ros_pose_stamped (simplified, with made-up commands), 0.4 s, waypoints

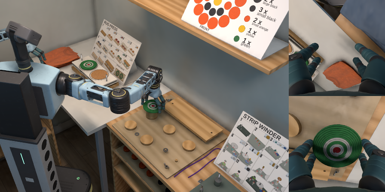R 251 -598 84, 0 0 -100, 42 91 0, 101, tips 18 -58 131, 19 60 131, -19 60 132, -19 -58 131. L 427 167 160, 3 -31 -95, 1 95 -31, 77, tips 19 47 131, 19 -47 131, -19 -47 131, -19 47 131. Base. Camera -1113 -809 1257, 77 15 -63, 20 -98 1
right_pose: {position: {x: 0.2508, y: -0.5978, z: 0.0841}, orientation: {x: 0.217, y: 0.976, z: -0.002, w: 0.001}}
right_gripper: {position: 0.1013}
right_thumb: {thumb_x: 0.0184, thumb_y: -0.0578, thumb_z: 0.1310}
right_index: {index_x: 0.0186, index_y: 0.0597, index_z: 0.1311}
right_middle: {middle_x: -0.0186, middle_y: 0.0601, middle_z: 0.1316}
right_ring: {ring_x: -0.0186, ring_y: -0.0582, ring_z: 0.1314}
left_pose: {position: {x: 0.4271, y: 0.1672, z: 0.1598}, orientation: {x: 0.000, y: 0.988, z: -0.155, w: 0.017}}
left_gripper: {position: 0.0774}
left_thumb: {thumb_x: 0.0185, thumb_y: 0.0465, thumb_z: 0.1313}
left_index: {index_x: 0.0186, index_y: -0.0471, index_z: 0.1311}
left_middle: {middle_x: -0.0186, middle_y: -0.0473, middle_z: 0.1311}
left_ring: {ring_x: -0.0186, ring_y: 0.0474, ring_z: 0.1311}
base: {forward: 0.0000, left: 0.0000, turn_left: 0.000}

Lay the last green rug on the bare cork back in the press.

right_pose: {position: {x: 0.2822, y: -0.5508, z: 0.1441}, orientation: {x: 0.147, y: 0.989, z: 0.002, w: 0.000}}
right_gripper: {position: 0.0869}
right_thumb: {thumb_x: 0.0182, thumb_y: -0.0512, thumb_z: 0.1325}
right_index: {index_x: 0.0186, index_y: 0.0497, index_z: 0.1335}
right_middle: {middle_x: -0.0186, middle_y: 0.0502, middle_z: 0.1336}
right_ring: {ring_x: -0.0186, ring_y: -0.0484, ring_z: 0.1336}
left_pose: {position: {x: 0.4272, y: 0.1683, z: 0.1597}, orientation: {x: 0.005, y: 0.987, z: -0.158, w: 0.016}}
left_gripper: {position: 0.0779}
left_thumb: {thumb_x: 0.0185, thumb_y: 0.0471, thumb_z: 0.1316}
left_index: {index_x: 0.0186, index_y: -0.0472, index_z: 0.1312}
left_middle: {middle_x: -0.0186, middle_y: -0.0477, middle_z: 0.1311}
left_ring: {ring_x: -0.0186, ring_y: 0.0468, ring_z: 0.1316}
